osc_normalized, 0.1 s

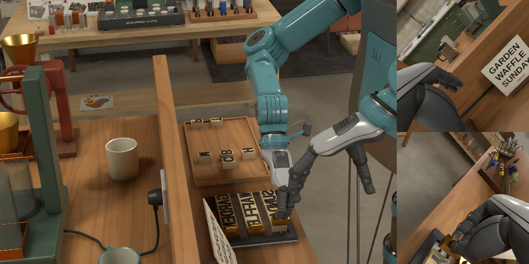R 372 36 72, 6 -1 -100, 18 98 0, 3, tips 15 39 124, 22 56 126, 4 57 125. L 416 341 312, 0 0 -100, -97 26 0, 96, tips 15 12 123, 21 -106 124, 4 -106 125. Base. Camera 834 1122 853, -23 -87 -44, -96 28 -5

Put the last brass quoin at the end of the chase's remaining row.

[-0.002, -0.001, -0.003, 0.004, -0.006, 0.000, 1.00, 0.006, -0.006, -0.002, -0.004, -0.008, -0.006, 0.000, 0.000, 0.000, 0.000, 0.000, 0.000, 0.000, 0.000, 0.000, -1.00, 0.000, 0.000, 0.000, 0.000, 0.000, 0.000, 0.000, 0.000, 0.000, 0.000, 0.000, 0.000]
